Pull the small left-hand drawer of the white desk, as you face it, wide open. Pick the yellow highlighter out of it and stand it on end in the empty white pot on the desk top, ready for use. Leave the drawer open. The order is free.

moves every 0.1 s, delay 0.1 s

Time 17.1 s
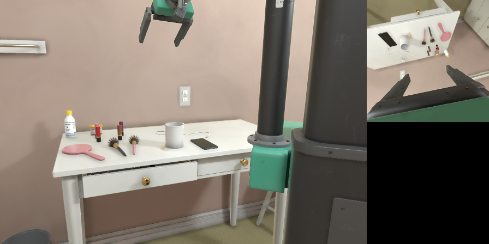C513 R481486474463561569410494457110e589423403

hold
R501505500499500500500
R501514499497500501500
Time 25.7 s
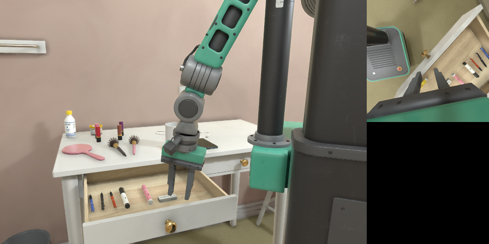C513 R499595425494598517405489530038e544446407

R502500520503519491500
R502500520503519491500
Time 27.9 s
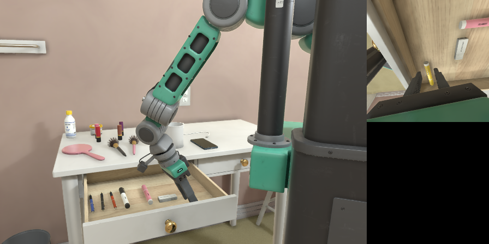C513 R509612443543590513457507590038e526473417

R505518502500500501500
R503513502
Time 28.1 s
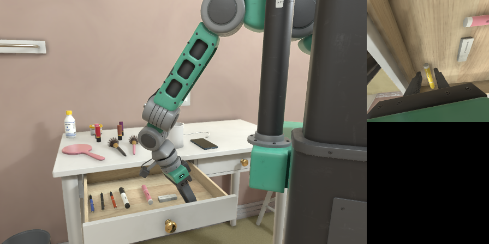C513 R510615444543590513457507590038e525474418

R502507501
hold
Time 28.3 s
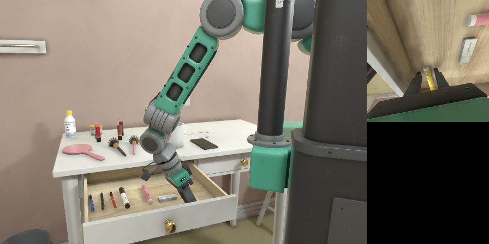C513 R510617444542590513457507590038e525476418

R500500500
R501500500500500500462
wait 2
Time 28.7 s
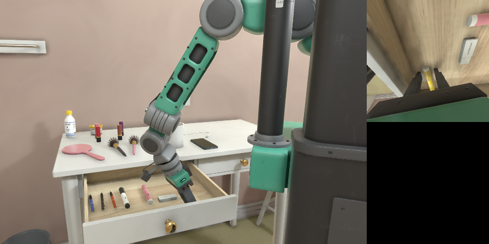C513 R510618444542590513457507590038e525476419

R500500500
hold
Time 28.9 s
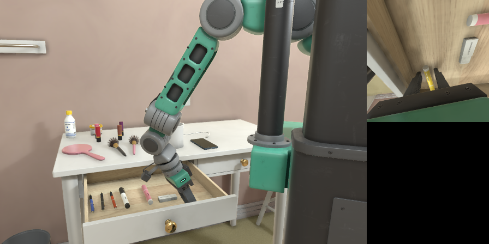C513 R510618444542590513457507590034e525476419

hold
hold
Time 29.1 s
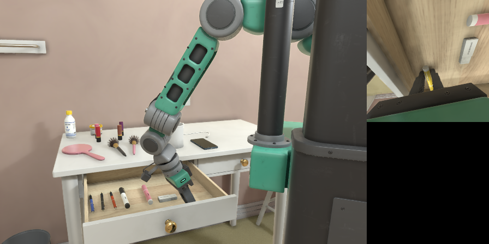C513 R510618444542590513457507590017e525476419

hold
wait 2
R499492500
